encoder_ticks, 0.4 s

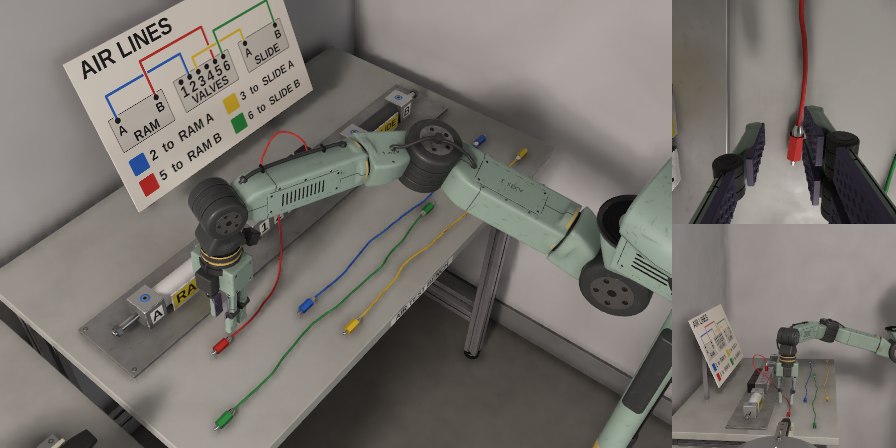R joints -11 108 -94 64 106 -92 -24, 691 447 880, 4 4 -100, -99 -16 -4, 28. Torso joints 558. Base. Camera 45 873 1879, 47 -51 -72, -73 -68 0
1925,3275,984,2776,3256,1005,1770,28,558,0,0,2048

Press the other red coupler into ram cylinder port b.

1859,3259,967,2700,3262,970,1836,28,558,0,0,2048
